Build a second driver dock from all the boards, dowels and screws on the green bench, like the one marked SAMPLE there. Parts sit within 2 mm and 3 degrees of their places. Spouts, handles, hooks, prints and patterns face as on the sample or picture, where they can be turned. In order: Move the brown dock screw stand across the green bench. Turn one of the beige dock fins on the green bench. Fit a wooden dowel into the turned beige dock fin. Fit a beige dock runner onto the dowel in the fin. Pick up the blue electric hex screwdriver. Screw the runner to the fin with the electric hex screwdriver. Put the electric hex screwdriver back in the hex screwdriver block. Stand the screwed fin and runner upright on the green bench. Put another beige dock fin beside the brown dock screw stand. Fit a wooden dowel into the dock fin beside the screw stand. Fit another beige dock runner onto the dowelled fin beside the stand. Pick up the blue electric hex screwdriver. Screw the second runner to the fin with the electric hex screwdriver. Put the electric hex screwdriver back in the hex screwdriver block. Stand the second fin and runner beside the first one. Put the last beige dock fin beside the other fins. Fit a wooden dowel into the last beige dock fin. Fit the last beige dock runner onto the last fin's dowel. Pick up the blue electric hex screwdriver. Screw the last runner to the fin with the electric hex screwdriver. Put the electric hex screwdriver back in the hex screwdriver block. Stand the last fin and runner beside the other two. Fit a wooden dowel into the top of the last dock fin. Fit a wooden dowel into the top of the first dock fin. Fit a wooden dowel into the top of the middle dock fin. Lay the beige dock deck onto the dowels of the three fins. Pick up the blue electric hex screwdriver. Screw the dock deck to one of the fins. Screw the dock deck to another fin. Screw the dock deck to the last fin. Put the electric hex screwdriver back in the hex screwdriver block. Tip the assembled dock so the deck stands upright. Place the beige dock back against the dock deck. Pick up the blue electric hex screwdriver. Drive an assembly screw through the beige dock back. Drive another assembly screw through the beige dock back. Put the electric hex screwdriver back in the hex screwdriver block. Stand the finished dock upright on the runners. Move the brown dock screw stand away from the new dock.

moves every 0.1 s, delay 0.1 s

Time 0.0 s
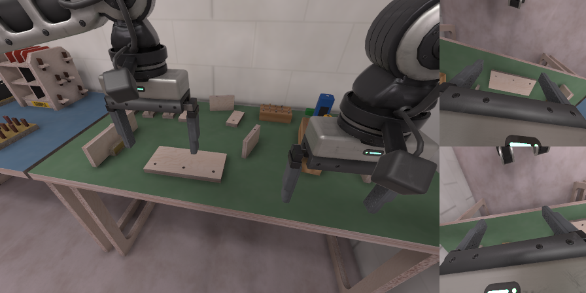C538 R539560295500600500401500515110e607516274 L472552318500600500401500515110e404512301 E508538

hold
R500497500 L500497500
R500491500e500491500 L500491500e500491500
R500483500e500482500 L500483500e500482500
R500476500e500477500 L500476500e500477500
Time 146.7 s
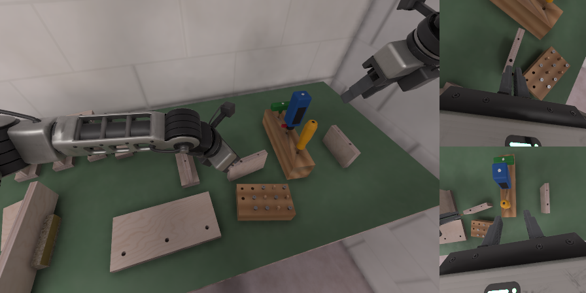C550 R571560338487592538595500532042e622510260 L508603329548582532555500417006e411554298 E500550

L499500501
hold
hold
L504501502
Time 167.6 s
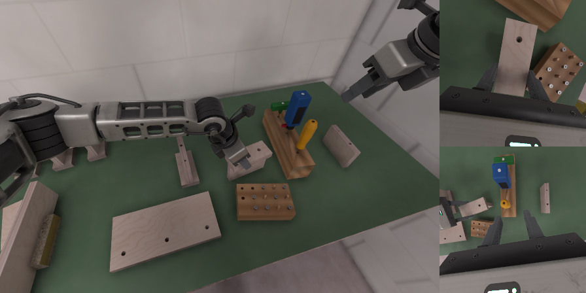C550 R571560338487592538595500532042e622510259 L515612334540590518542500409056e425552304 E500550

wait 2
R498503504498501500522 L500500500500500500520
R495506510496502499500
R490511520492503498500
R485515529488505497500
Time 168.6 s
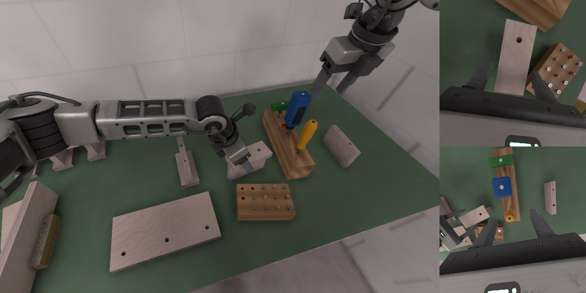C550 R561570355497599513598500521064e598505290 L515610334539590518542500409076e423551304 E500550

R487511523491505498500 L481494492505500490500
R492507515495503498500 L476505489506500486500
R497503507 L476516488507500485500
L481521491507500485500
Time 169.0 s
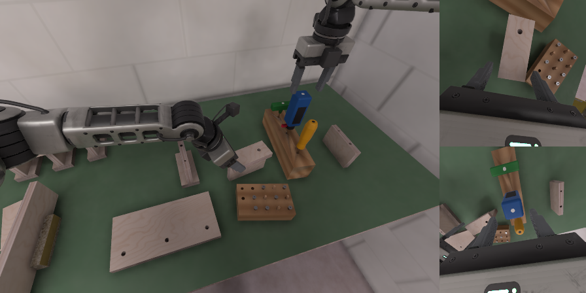C550 R556574364500600500599500515064e586509299 L506609330552582525542500409076e407555295 E500550

L488519494505500488500
L494513497503500493500
L498507499502500497500
hold
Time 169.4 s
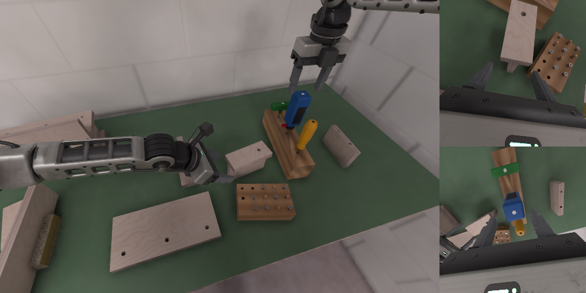C550 R556574364500600500599500515064e586509299 L502616328564571530542500409076e401561288 E500550

hold
hold
R501503501499500501500 L502501501499500500466
R501509501499499501500 L503503501
R501519501499499501500 L505506502500499500500
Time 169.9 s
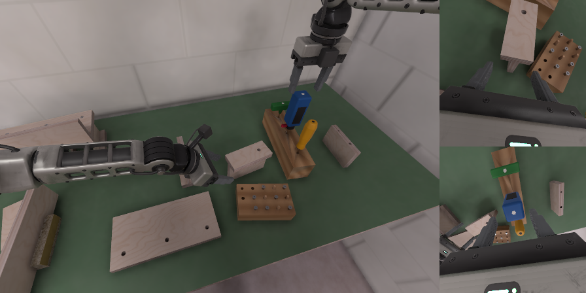C550 R557575365499600499599501515064e586510300 L502616328564571530542500409049e401561289 E500550

R501529502499499501500 L508509503
R501536502 L510511505
R500539500 L511511506
R500534499e497513504 L510511504500499500500
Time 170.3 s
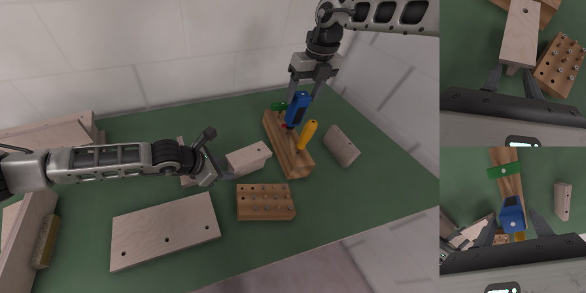C550 R557588365498600498599502517064e585517301 L506620330564571530543500410042e406564290 E500550

R500527499 L509509503
R500516500 L506507503
R499509500 L504504502
L501502501
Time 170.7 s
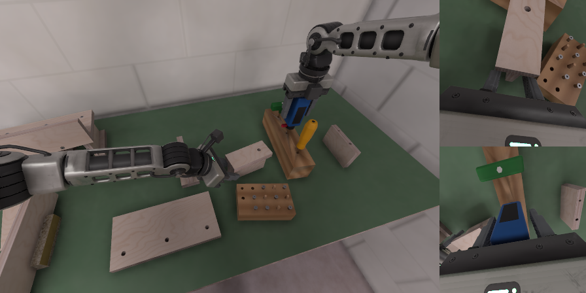C550 R557598365499600498599502516064e584520302 L509624331563571531544500410042e409566290 E500550

hold
hold
hold
R500500500500500500460 L500500500500500500460
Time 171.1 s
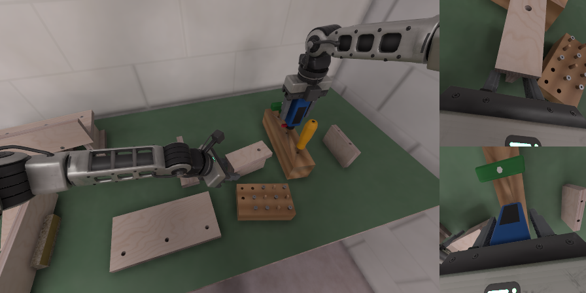C550 R557598365499600498599502517064e584520302 L509624332563571531544500410042e409566290 E500550

R500500500500500500460 L500500500500500500460
R500500500500500500460 L500500500500500500476
R500500500500500500490
R500500500500500500490
R500500500500500500490
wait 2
R500497500
R500491500
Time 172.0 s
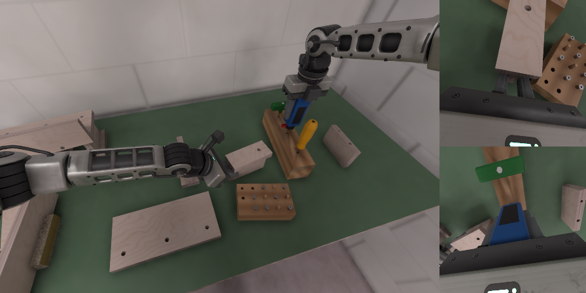C550 R557598365499600498599502517042e584520302 L509624331563571531544500410017e409566290 E500550

R500480501
R500468500
R499459498500499500500
R498456495500498500500
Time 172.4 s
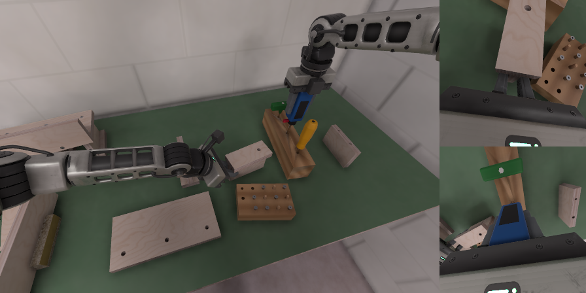C550 R557589365499600498599502517042e585515301 L509624331564571531544500410017e409566290 E500550

R494459487500496500500
R488465475500492500500
R482473464500489500500
R477482456500487500500e515480483
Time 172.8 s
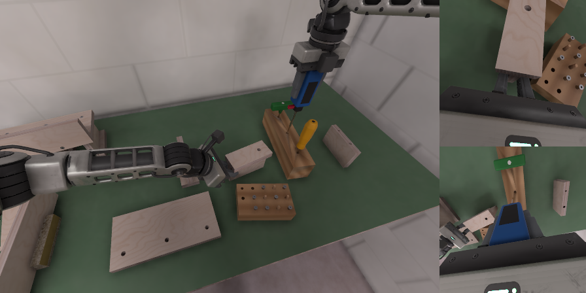C550 R553573357499600499597501525042e591505295 L509624331564571531544500410017e409566290 E500550

R475490451500487500500e513483484
R474497449500487500500e512488486 Le500497502
R474502449500487500500e509492490
R474507449500487500500e504494494
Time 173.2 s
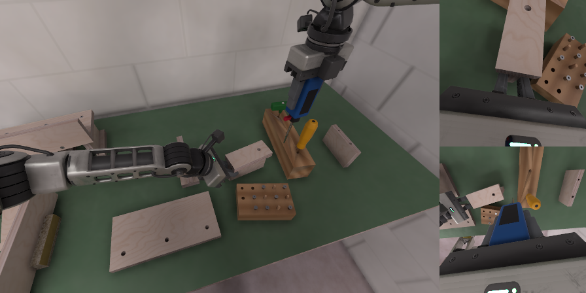C550 R543569337499600500590501543042e596500289 L509624332563571531544500410017e409566291 E500550

R475514452500487500500e500497498
R478522457500487500500
R483525467499489500500
R489523479499492500500
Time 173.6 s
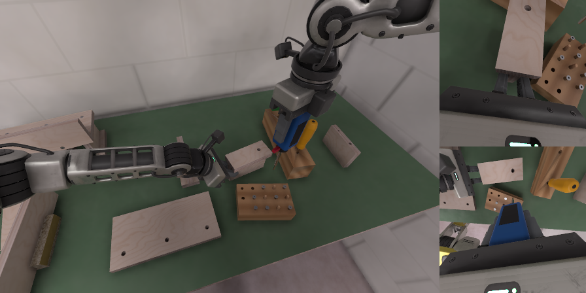C550 R533577318500600500580500559042e595500290 L509624332563571531544500410017e409566291 E500550

R495516490500496500500
R498509496
R499503499
hold
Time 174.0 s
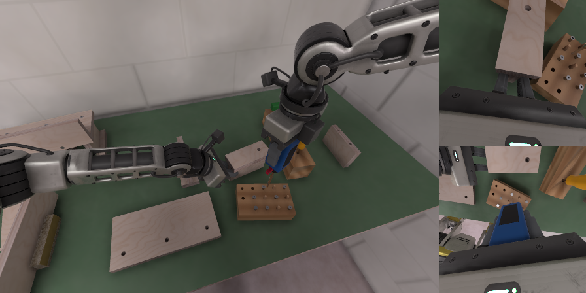C550 R531583314500600500577500564042e594502291 L509624331563571531544500410017e409566291 E500550

hold
hold
R499501501
R499503502
R499504502
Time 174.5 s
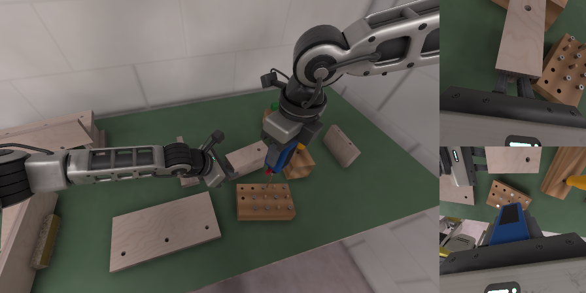C550 R531584314500600500577500564042e594502292 L509624332563571531544500410017e409566291 E500550

R499505501
R499506500
R500506500
R500506500
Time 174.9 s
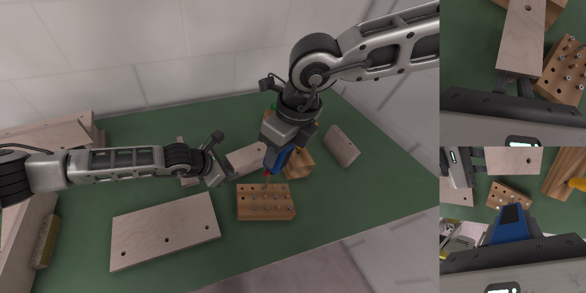C550 R530586315500600500577500564042e593503293 L509624332563571531544500410017e409566291 E500550

R500507500
R501508500
hold
hold
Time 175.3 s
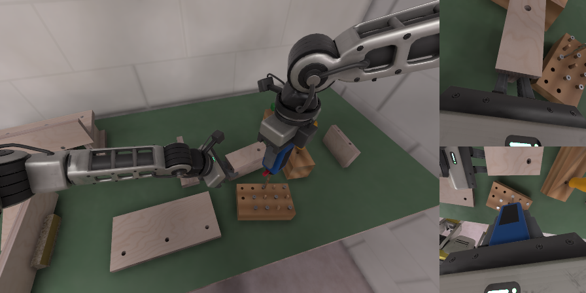C550 R530586315500600500577500564042e593504293 L509624332563571531544500410017e409566291 E500550

R502510500
R502511500
hold
hold
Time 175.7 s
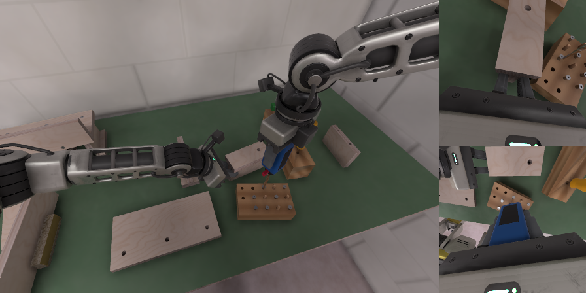C550 R530586315499600500577501564042e594504293 L509624332563571531544500410017e409566291 E500550

hold
hold
R504508500
R504504499
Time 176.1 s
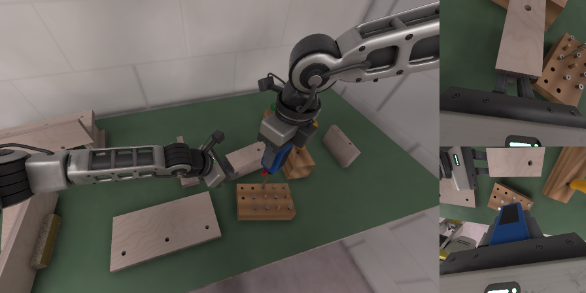C550 R529586315498600501577501564042e594504293 L509624332563571531544500410017e409566291 E500550

R504498498
R504492497
R504489496
R504490495
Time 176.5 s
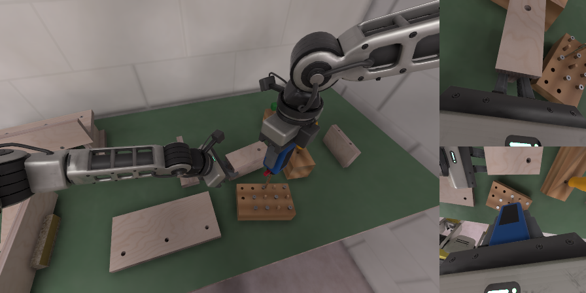C550 R531584314500600500577500564042e595502291 L509624331563571531544500410017e409566291 E500550

R503495496
R501500498
hold
hold
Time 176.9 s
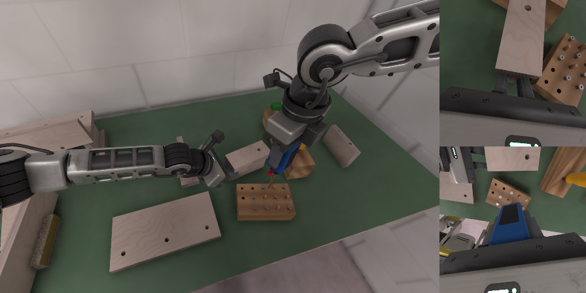C550 R532583313500600500577500564042e596502291 L509624331563571531544500410017e409566291 E500550

hold
R498500502
R496500504e495498503
R495501506e493498504
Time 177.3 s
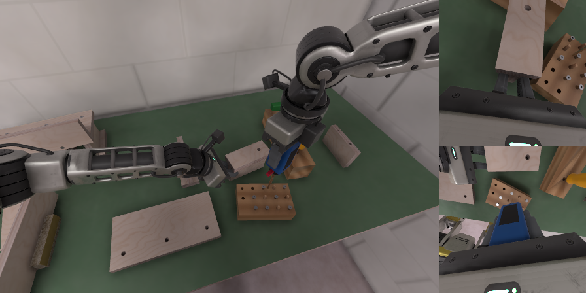C550 R531583313500600500577500564042e594502291 L509624331563571531544500410017e409566291 E500550

R494502507e493500505
R496504505e495502504
R498505502e497502503
R500506500e499502502
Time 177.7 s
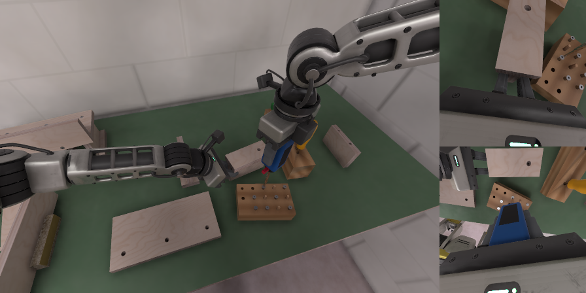C550 R529585315500600500577500564042e592503293 L509624331563571531544500410017e409566291 E500550

R500506500
R500505500
R500504500
R501505499
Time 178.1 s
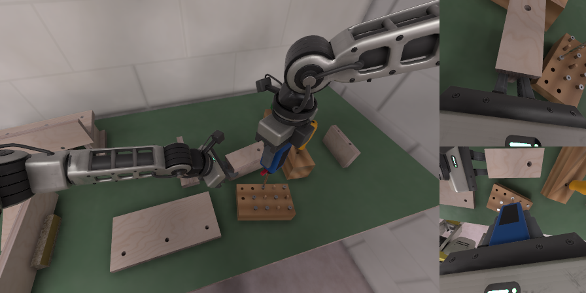C550 R529587316500600500577500564042e592503294 L509624332563571531544500410017e409566291 E500550

hold
hold
R501505500500500500500
R501503499
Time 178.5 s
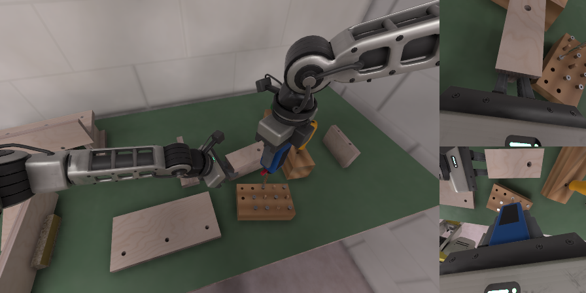C550 R529587316500600500577500564042e592503294 L509624332563571531544500410017e409566291 E500550

R501499499
R501489499
R500476500
R499466500
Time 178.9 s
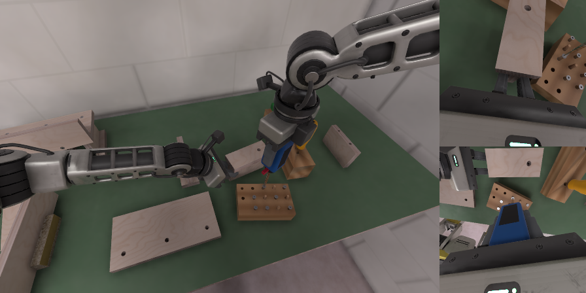C550 R529582315500600500577500564042e593502292 L509624331563571531544500410017e409566291 E500550

R500463500
R500467502
R500476505
R500479514e496492498
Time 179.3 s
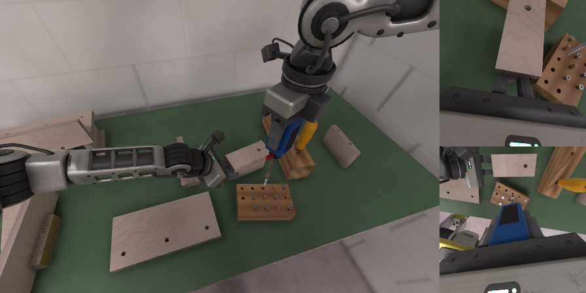C550 R529569316500600500577500564042e594497289 L509624332563571531544500410017e409566291 E500550

R499475526e491492501
R499474536e487495505
R499481543e484500510
R500490540e484503512
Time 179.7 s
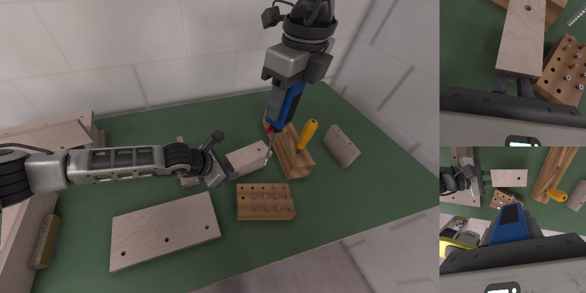C550 R529560330500600499577501564042e589495291 L509624331563571531544500410017e409566291 E500550

R500498529e488504510
R500502516e493503506
R500503506
hold
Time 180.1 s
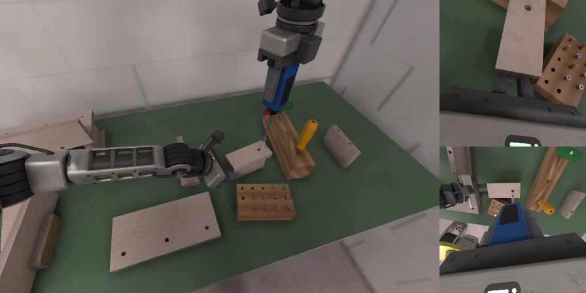C550 R529560339500600500577500564042e585497294 L509624332563571531544500410017e409566291 E500550

hold
hold
R499501502
R497503504
R496505504
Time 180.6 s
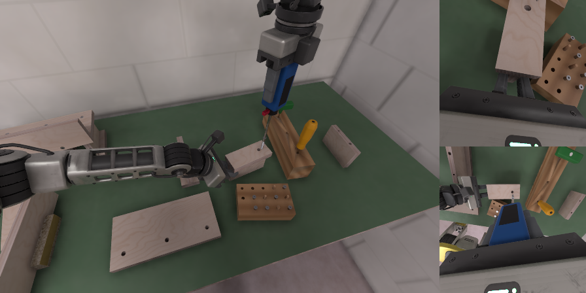C550 R528561340500600500577500564042e585497295 L509624332563571531544500410017e409566291 E500550

R497505504
R498505502
R499506500
R500506499
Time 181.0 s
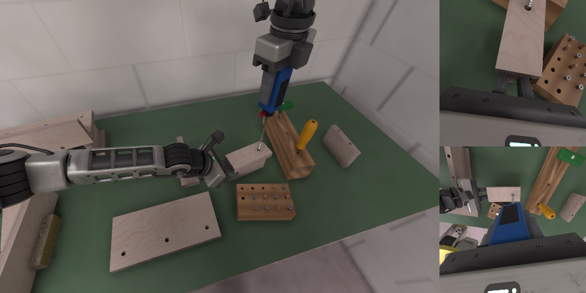C550 R528564341500600500577500564042e584499296 L509624331563571531544500410017e409566291 E500550

R501507500
R500507500
R500508500
R500508500
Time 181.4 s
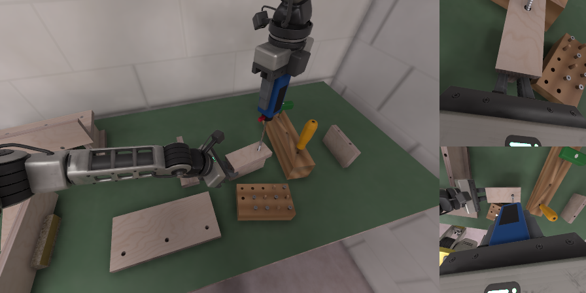C550 R528568341500600500577500564042e584500297 L509624331563571531544500410017e409566291 E500550

R500508500
R500507499
R500509499
hold
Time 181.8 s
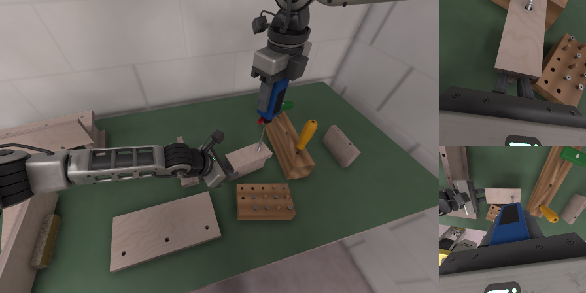C550 R528569341500600500577500564042e584501298 L509624332563571531544500410017e409566291 E500550

hold
hold
hold
hold
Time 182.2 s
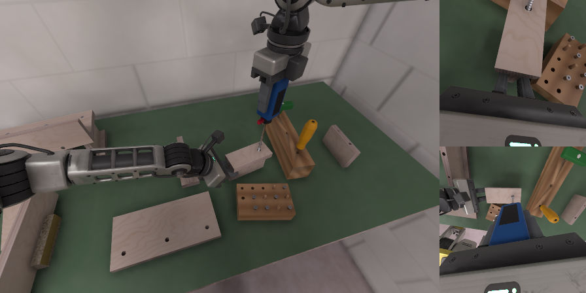C550 R528569341500600500577500564042e584501298 L509624332563571531544500410017e409566291 E500550

R500509501
R500513501
R501518501
R501522500
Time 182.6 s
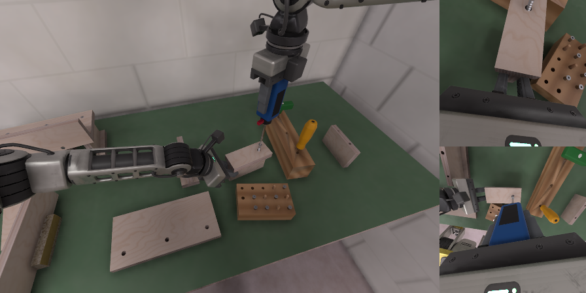C550 R527570341501600499576500565042e583501298 L509624332563571531544500410017e409566291 E500550

R501524501
hold
hold
hold
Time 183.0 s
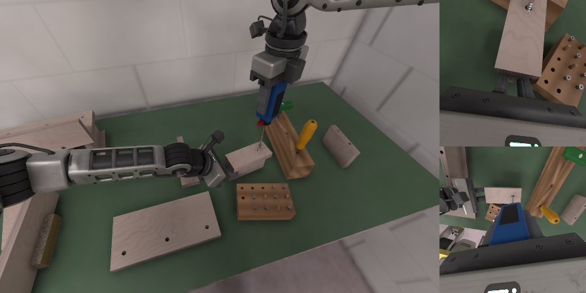C550 R527570341501600499576500565042e583502299 L509624332563571531544500410017e409566292 E500550

R501522501
R501522501
R501522501
R501522501
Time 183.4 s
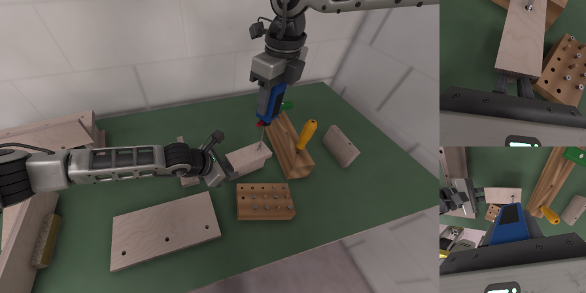C550 R527571341501600500576500565042e583502299 L509624332563571531544500410017e409566292 E500550

R501522501
R501522501
R501522501
R501522501
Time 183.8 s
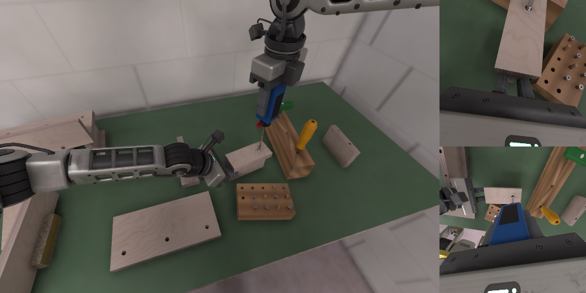C550 R527572341501600500576499565042e583502299 L509624332563571531544500410017e409566292 E500550

R501522501
hold
R501522501
hold
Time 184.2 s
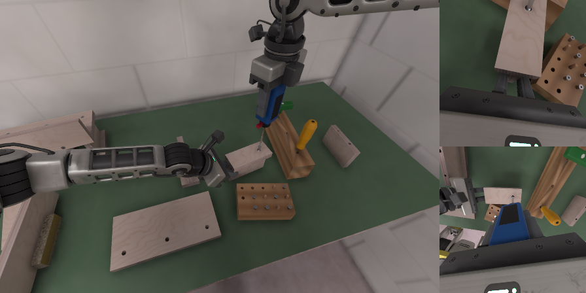C550 R527572341501600499575499566042e583502299 L509624332563571531544500410017e409566292 E500550

R502522501
R502522501
R501522501
R501522501
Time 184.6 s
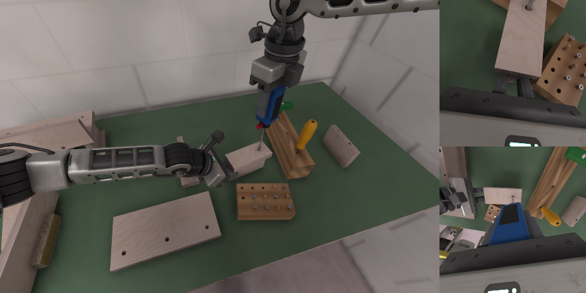C550 R527573341501600499575500566042e583503299 L509624332563571531544500410017e409566292 E500550

R501522501
R502522501
R502522501
R501522501
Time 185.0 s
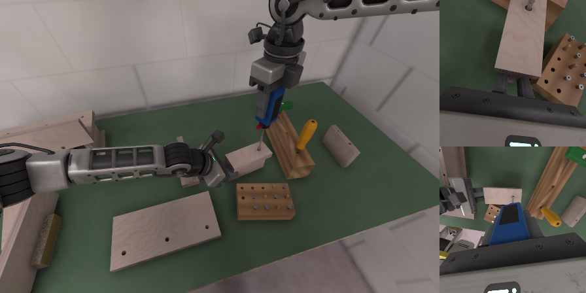C550 R527573341501600499575500566042e583503299 L509624332563571531544500410017e409566292 E500550

R501522501
R501522501
R502522501
R502523501
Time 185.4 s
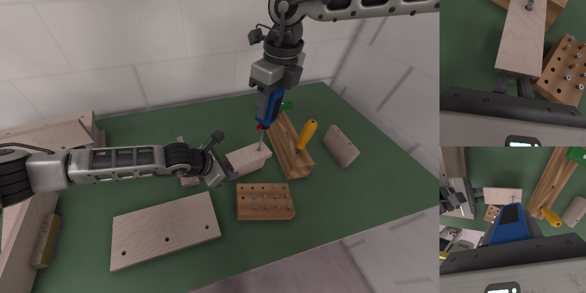C550 R527574341501600499575500566042e583503299 L509624332564571531544500410017e409566292 E500550

hold
hold
R501523501
hold
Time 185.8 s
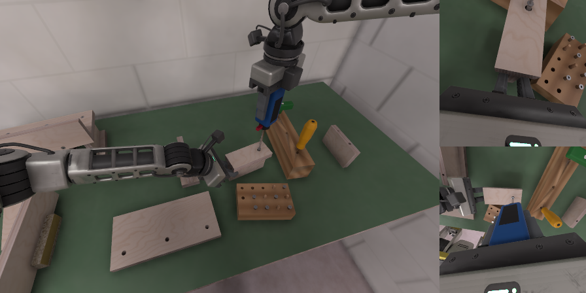C550 R527574341501600499575500566042e583504299 L509624332564571531544500410017e409566292 E500550

hold
R502523501
hold
hold
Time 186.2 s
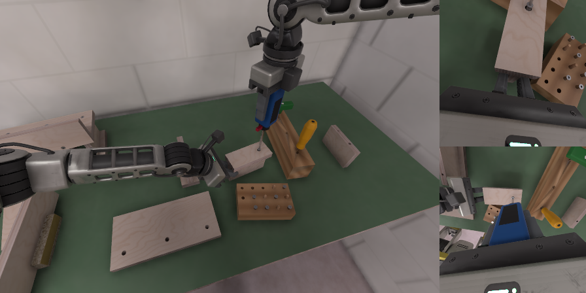C550 R527575341501600499575500567042e583504300 L509624332564571531544500410017e409566292 E500550

R501523501
hold
hold
R502523501
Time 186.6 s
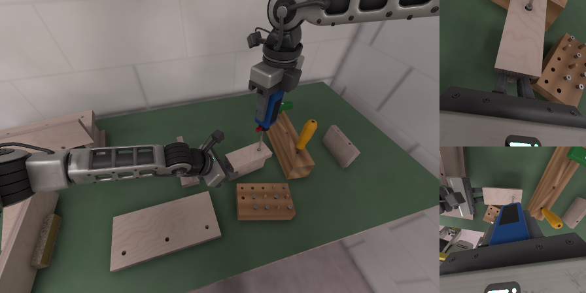C550 R527575341501600499575499567042e583504300 L509624332564571531544500410017e409566292 E500550

hold
hold
R502523501
hold
